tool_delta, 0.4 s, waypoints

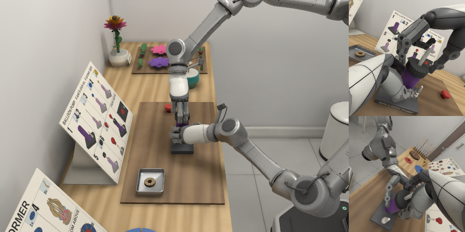R 16 755 1078, -2 100 0, 0 0 -100, 64, tips 12 11 134, 26 90 135, 7 91 135, -11 44 71. L 15 826 1082, -32 50 80, 93 1 37, 39, tips 14 -22 134, 25 -76 135, 7 -79 135, -10 -77 131. Base. Camera 906, -1 58 82, 100 2 0

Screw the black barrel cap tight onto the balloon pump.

R499496503499502448487t501507500i500492500m499492500r500500499 L494500502500500499485t499466490i498520495m499511497r500505499 B500500500
